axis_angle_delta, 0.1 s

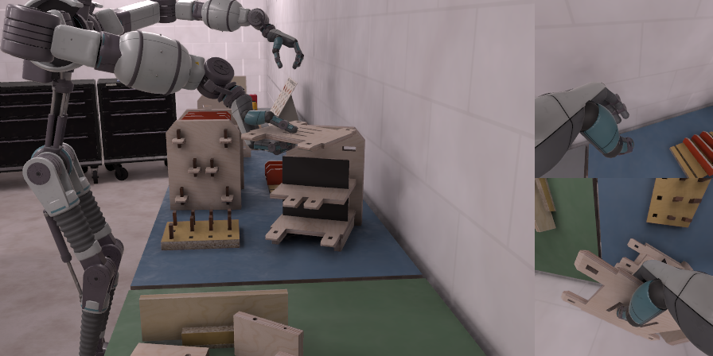R 703 -674 307, 90 -44 -8, -5 8 -100, 6, tips 21 45 153, 34 70 154, 10 72 155. L 812 355 416, -1 -47 -88, -100 2 -1, 42, tips 21 -27 153, 34 -89 154, 9 -89 154. Base. Camera 549 -2011 565, 7 96 -26, 100 -7 -1

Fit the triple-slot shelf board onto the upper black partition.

right position: 1.1 -1.2 -4.1; rotation: -0.71 -0.46 0.54 5.1; gripper: 0.0; thumb: 0.7 3.1 -1.3; index: -0.3 -1.4 -0.6; middle: -0.2 -2.0 -1.0
left position: 0.0 0.1 0.0; rotation: -0.95 0.19 -0.24 0.1; gripper: 4.2; thumb: 0.0 0.0 0.0; index: 0.0 0.0 0.0; middle: 0.0 0.0 0.1
base: 0.0 0.0 0.0
